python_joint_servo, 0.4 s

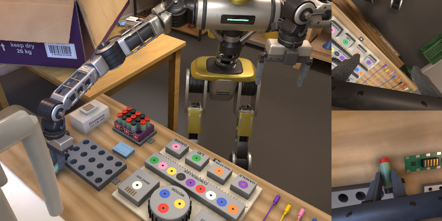R joints 57 49 -46 33 -117 74 8, 507 -580 34, 12 -7 -99, -50 -86 0, 20. L joints 111 33 -89 105 110 -97 74, 391 99 322, 0 0 -100, 0 100 0, 110. Torso joints 420. Base. Camera 1165 -178 797, -79 -5 -62, -8 100 1
right.servo_j([0.989, 0.863, -0.810, 0.573, -2.035, 1.285, 0.135])
right.gripper.move(0.020)
left.servo_j([1.939, 0.574, -1.555, 1.834, 1.928, -1.695, 1.287])
left.gripper.move(0.110)
torso.move(0.420)
base.move(0.000, 0.000, 0.000)

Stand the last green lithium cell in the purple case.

right.servo_j([0.967, 0.940, -0.788, 0.710, -1.993, 1.317, 0.099])
right.gripper.move(0.011)
